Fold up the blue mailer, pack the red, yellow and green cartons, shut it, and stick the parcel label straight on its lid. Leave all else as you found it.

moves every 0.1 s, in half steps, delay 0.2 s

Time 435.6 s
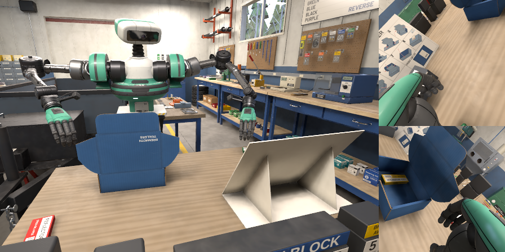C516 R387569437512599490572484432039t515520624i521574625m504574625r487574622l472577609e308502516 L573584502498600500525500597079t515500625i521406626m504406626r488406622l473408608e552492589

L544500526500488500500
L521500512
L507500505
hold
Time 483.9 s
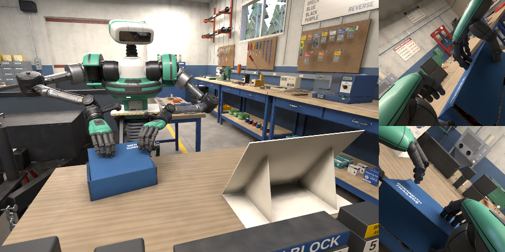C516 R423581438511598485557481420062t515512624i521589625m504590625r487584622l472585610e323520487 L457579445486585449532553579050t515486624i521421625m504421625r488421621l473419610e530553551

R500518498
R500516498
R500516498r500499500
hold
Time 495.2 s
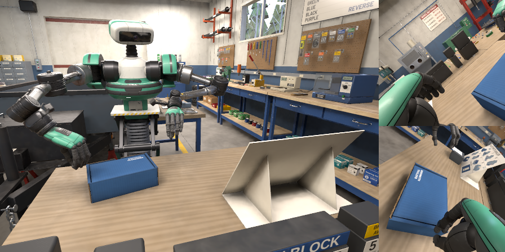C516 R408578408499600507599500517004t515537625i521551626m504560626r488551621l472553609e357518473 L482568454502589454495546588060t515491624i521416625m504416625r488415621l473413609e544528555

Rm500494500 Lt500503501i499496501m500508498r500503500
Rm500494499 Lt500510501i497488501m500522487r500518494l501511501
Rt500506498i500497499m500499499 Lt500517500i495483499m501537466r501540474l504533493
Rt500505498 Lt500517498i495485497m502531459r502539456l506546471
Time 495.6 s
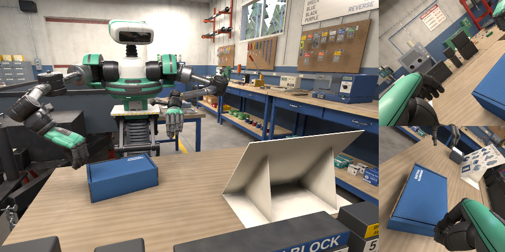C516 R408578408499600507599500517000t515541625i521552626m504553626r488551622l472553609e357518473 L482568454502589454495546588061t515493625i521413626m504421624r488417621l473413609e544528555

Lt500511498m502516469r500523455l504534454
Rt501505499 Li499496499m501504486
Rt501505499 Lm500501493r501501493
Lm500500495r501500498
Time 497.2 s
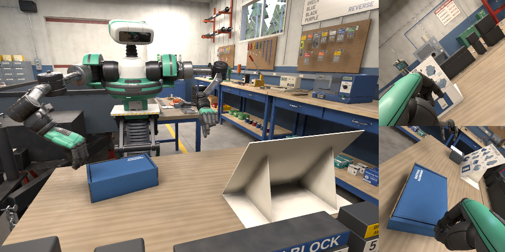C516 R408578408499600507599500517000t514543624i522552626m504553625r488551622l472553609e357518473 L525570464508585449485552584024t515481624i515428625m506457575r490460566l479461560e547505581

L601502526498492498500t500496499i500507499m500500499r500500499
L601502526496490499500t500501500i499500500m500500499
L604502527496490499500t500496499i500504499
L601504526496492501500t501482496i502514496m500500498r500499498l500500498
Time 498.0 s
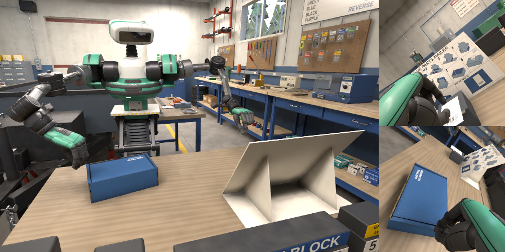C516 R408578408499600507599500517000t514543624i522552626m504553625r488551622l472553609e357518473 L565571474515583446476556579006t516468623i516438624m506457573r490460565l479461559e545500590

L515500503i500499501
hold
hold
hold
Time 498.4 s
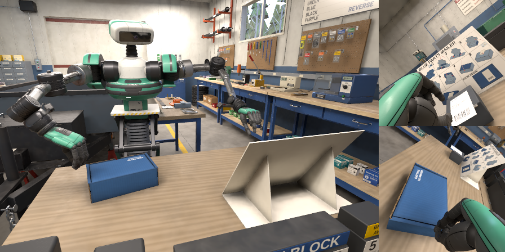C516 R408578408499600507599500517000t514543624i522552626m504553625r488551622l472553609e357518473 L572572475516582446474557578014t515474624i515432625m506457575r490460566l479461560e544501591

hold
L505528495487498495500
L508556490473498489500t500498500i500503499
L507570484469500488500t500496500i500506499m500500499r500500499
L507570484469500490500t500498500i500502500r499500500
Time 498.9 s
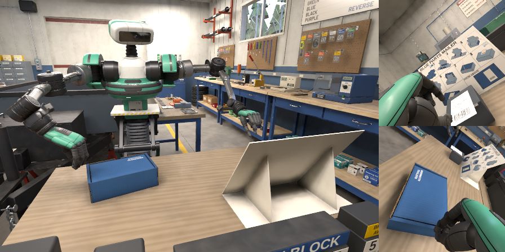C516 R408578408499600507599500517000t514543624i522552626m504553625r488551622l472553609e357518473 L573577474519576438475565572014t515473624i515433626m506457575r490460566l479461560e546505587

L505558485474500491500t500496499i500504499r500500499
L505542483480500492500t500501500i500499500m500500501r500500501
L505524476487500495500
L505514476493500495500e496536480
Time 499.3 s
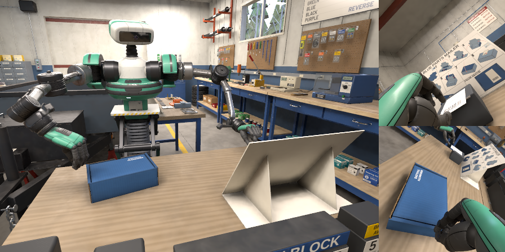C516 R409578408499600507599500517000t514543624i522552626m504553625r488551622l472553609e357518473 L575588470523562425480579559008t515470624i516437625m506457574r490460566l479461560e548516575

L502510481496500499500e494536499
L504510491498498498500e492536512
L505504497e494522511
hold
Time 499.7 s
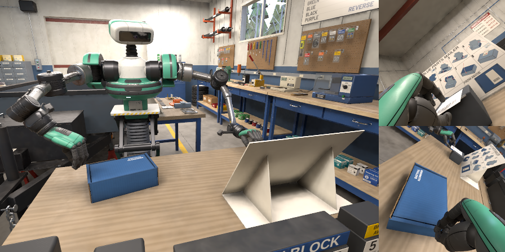C516 R408578408499600507599500517000t514543624i522552626m504553625r488551622l472553609e357518473 L575591466524558422481581555011t515471624i516435625m506457575r490460567l479461560e546523573

hold
Lt500498500i500501500
Lt500496500i500503500
Lt500496500
Lt500496500i500504500
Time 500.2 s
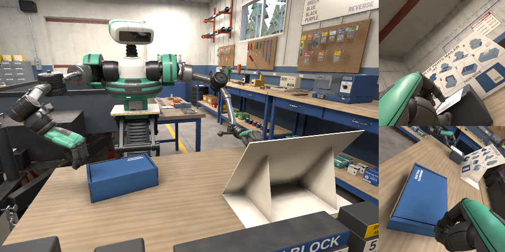C516 R408578408499600507599500517000t514543624i522552626m504553625r488551622l472553609e357518473 L576591466525558422481581555010t515471624i516436625m506457575r490460567l479461560e546524574

Lt500496500i500504500
Li500504500
Lt500496500i501504500
Lt500496500i501504500
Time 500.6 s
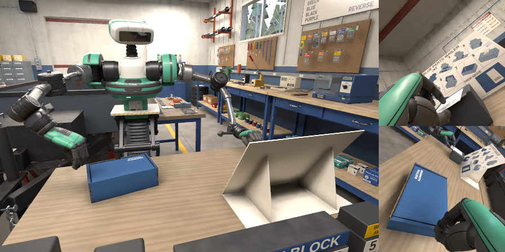C516 R408578408499600507599500517000t514543624i522552626m504553625r488551622l472553609e357518473 L576591466525558422481581555002t515466624i516440625m506457575r490460567l479461560e546524574

Lt500496500i501504500
Lt500496500i500504500
Lt500496500i499500500
Lt500495500
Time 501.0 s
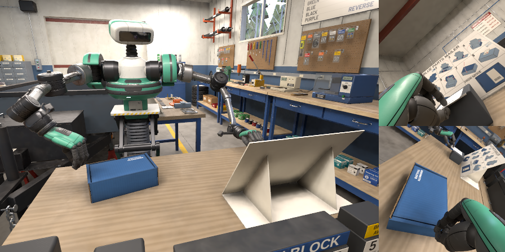C516 R408578408499600507599500517000t514543624i522552626m504553625r488551622l472553609e357518473 L576591466525558422481581555000t515462624i517444626m506457575r490460567l479461560e546524574

Lt500496498i501506498m500500499r500500499
Lt501492497i502513496m500500497r500500497l500500498
Lt501489495i503517494l501500497
Lt501488495m500500497r500500497
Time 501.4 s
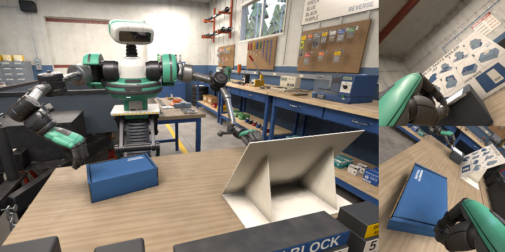C516 R408578408499600507599500517000t514543624i522552626m504553625r488551622l472553609e357518473 L576591466525558422481582555000t515459625i516443626m506457575r490460566l479461560e546524574

L500500502m500500497r500500497l501499497
L498492502i502514494m500500497r500500497
L497478505m500500497r500500497l500500498
L497464505498502500500m500500497r500500497l500500498
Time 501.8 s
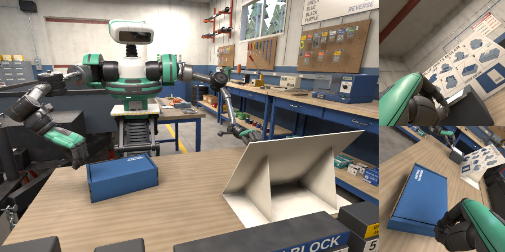C516 R408578408499600507599500517000t514543624i522552626m504553625r488551622l472553609e357518473 L576591466525558422481582555000t516459624i516446625m507457571r490460563l479461556e546524574

L497452505496502499500m500500497l500500498
L500438498493500497500m500500497r500499497l500499498
L502428491491500496500
L504422489489500496500m500499497l500499498
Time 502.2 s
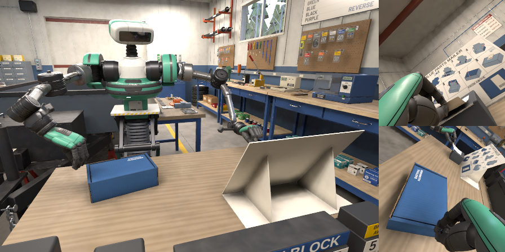C516 R408578408499600507599500517000t514543624i522552626m504553625r488551622l472553609e357518473 L576584466525557421482582554000t515458623i516447625m507456567r490460559l479460554e547519576

L502422489489500496500
L502436491491500498500r500499499l500499499
L501454494494500499500
L500478498496500499500
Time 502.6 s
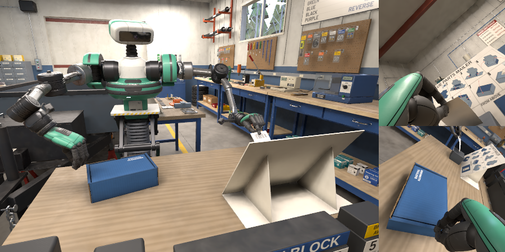C516 R408578408499600507599500517000t514543624i522552626m504553625r488551622l472553609e357518473 L576568464526550418484586548000t515458623i516447625m507455563r490459557l478459551e548511578

Lr499498499
hold
L500500500
L494500499
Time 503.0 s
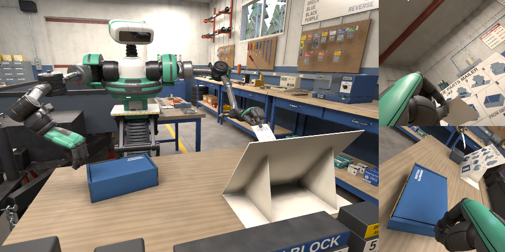C516 R408578408499600507599500517000t514543624i522552626m504553625r488551622l472553609e357518473 L576562464527548416485588545000t515458623i516447625m507455563r490458556l478458551e548508579

L453500489
L410502480498498502500
Rt501503499 L389502476498496502500
L386502475498496502500
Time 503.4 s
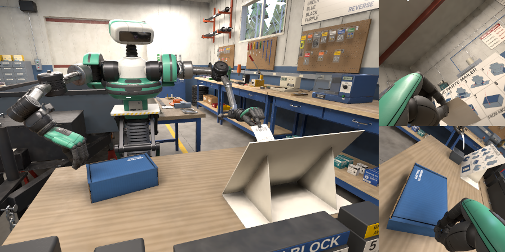C516 R408578408499600507599500517000t514543624i522552626m504553625r488551622l472553609e357518473 L573562463527547416485588545000t515458623i516447625m507455563r490457556l478458551e548509579

L386504475500496502500
L386504475
L386504475498498502500
L386502475498498502500
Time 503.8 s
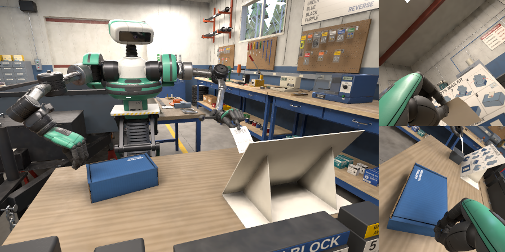C516 R408578408499600507599500517000t515542624i522552626m504552625r488551622l472553609e357518473 L546563457529548417481588544000t515458623i516447625m507455563r490457556l478458551e547517575

L388502474498496502500e486570462
L388502474e478574455
L386504475498498500500e469580451
L387504477500498502500e461582449
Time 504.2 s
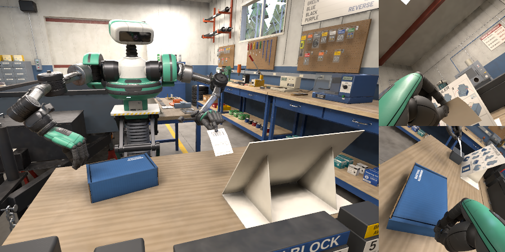C516 R408578408499600507599500517000t515542624i522552626m504552625r488551622l472553609e357518473 L525563452530548417479588543000t515458623i516447625m507455563r490457556l478458551e545528570

L387504477500496502500e451580443
L388504474498496502500e443578440
L388502474t502490497e434572438
L387504477500496502500e426566438
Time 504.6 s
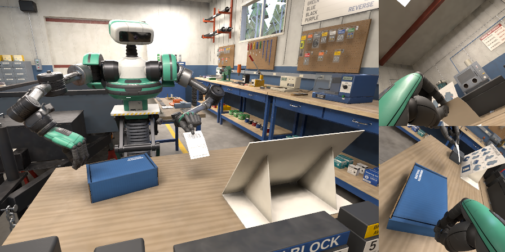C516 R408578408499600507599500517000t515542624i522552626m504552625r488551622l472553609e357518473 L499564447532548418476588542000t515458623i516447625m507455563r490457556l478458551e534549556

L387502477500496502500e418560437
L386502475498496502500e412550441
L388504474e408542441
L387502477498498502500e405534444
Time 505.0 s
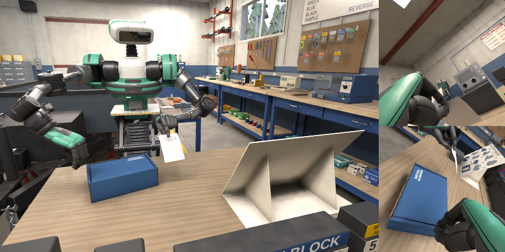C516 R408578408499600507599500517000t515542624i522552626m504552625r488551622l472553609e357518473 L475565441534548419474588541000t515458624i516447625m507455563r490457556l478458551e517562543

L387504477500496502500e401526447
L389504476500496502500e398516452
L393504475498498502500e399506458
L400508480498498502500e405502465
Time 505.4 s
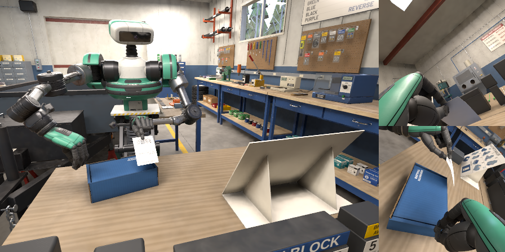C516 R408578408499600507599500517000t515542624i522552626m504552625r488551622l472553609e357518473 L454565437535548420472587540000t515458624i516447625m507455563r490457556l478458551e501567534

L422516488
L446528495
L470538504
L484544513
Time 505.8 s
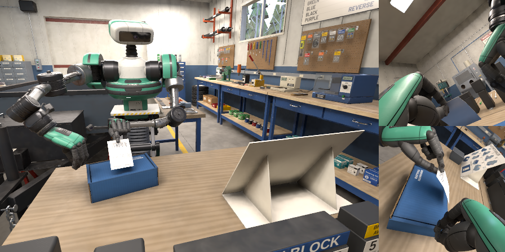C516 R408578408499600507599500517000t515542624i522552626m504552625r488551622l472553609e357518473 L432568432537547420470588538000t515458624i516447625m507455563r490457556l478458551e479568526

L492546518
L492546520
R500500500 L492546518
L491542516
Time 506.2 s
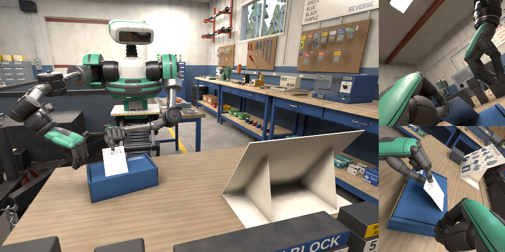C516 R408578408499600507599500517000t515542624i522552626m504552625r488551622l472553609e357518473 L428576434536547420470588538000t515458624i516447625m507455563r490457556l478458551e477569528

L494532511
L497520507
L499510504
hold
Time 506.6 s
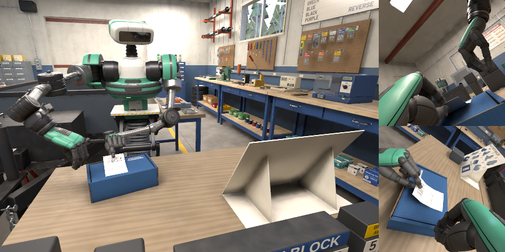C516 R408578408499600507599500517000t515542624i522552626m504552625r488551622l472553609e357518473 L427585438536547420470588538000t515458624i516447625m507455563r490457556l478458551e474571531

hold
hold
hold
R537506521e492496502 L498500500500494500500e492492489
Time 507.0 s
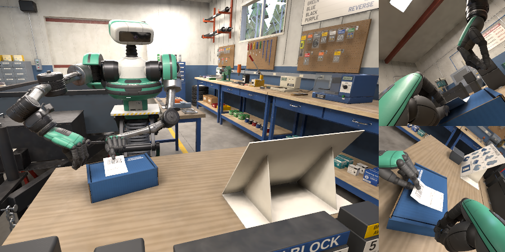C516 R408578408499600507599500517000t515542624i522552626m504552625r488551622l472553609e357518473 L427586438536547420470588538000t515458624i516447625m507455563r490457556l478458551e474571531

R576512539498500500500 L498500500500492500500e487488484
R592514548 L498498500500492500500e489490486
R589514545 L498498500e492492489
R580518541 Le496496493
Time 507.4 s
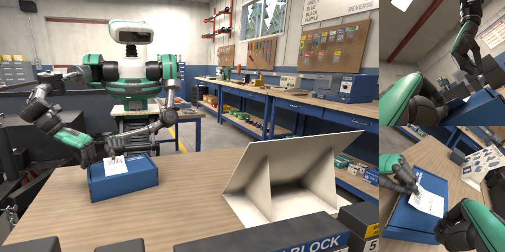C516 R418580413499600506599500517000t515542624i522552626m504552625r488551622l472553609e356518474 L426586438539547421469588537000t515458624i516447625m507455563r490457556l478458551e472569529

R569520535
R544524526
R523526514498500498500
R507528505
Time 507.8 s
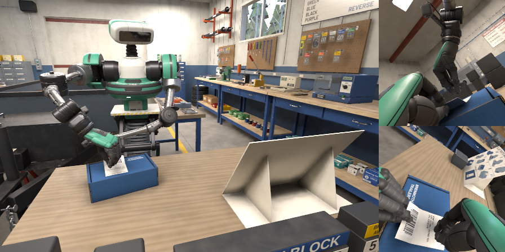C516 R433583420498600506599500517000t515542624i522552626m504552625r488551622l472553609e359520473 L426586438540547422469588537000t515458624i516447625m507455563r490457556l478458551e472569528

R502528502
R500522500
R498520500t501510496i499494497m500499499 Lt503490496
Rt503524489i498487494m500496498
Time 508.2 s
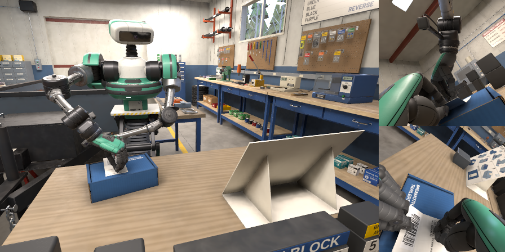C516 R436589422499600505599500517000t515542624i522552626m504552625r488551622l472553609e361523474 L426586438540547422469588537000t515458624i517447625m507455563r490457556l478458551e472568528

Rt505536481i497480490m500493496
Rt506535480i498480490m500493496
Rt507533481
Lt502492497i502509496
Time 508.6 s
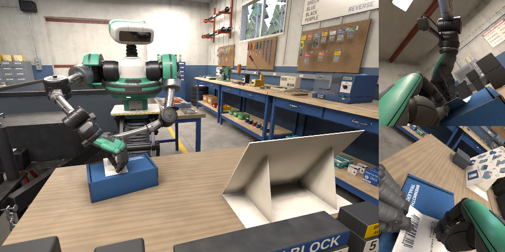C516 R437589422500600505599499517000t513546623i521550625m504551624r488551622l472553609e361523474 L426586438540547422469588537000t516458624i517448625m507455563r490457556l478458551e472568528

Rt507530482 L500496498t501497499i501503499
L502494498t500501500i500499500e504494489
L502494498t500501500i499498500e505490485
L502494498t500502500i499498500e505492487
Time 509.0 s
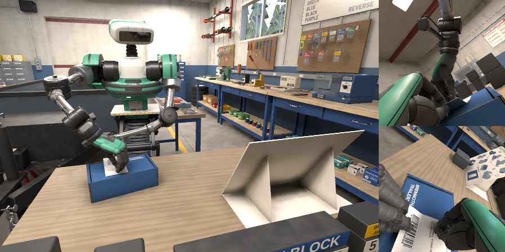C516 R437589422500600505599499517000t513548622i521550625m503551624r488551622l472553609e361523474 L426586438540547422469588537000t516459624i517447625m507455563r490457556l478458551e472568527

Rt506524488i498484493m502494498 L501494496t500502500i499497500e504496491
Rt504516492i499490496m501497499 L501494496t500505499i499494500m500500502r500501501l500501501
Rt503507496i500494498m500499500 Lt500509500i499491501m500502504r500501502l500500503
Rt501499499i501499500m499502501 L502496498t500510500m500501507r500502506l500501504
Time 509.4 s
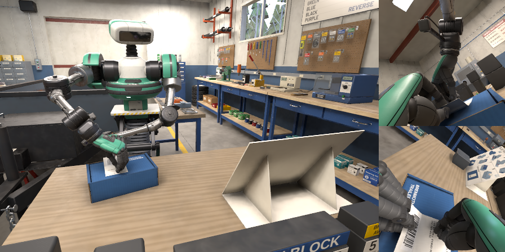C516 R437589422500600505599499517000t513547623i521550625m504552624r488551622l472553609e361523474 L427585438540547422469588537000t516463624i516445625m507455563r490457556l478458551e473567525

Rt501499499i500500501 Lt500508500m500500504r500501504l501503504
L502500498500498500500t500505500m500500503r500501507l501502505
Li500499500m500500502
R496516501t502515494i499494497m500499500
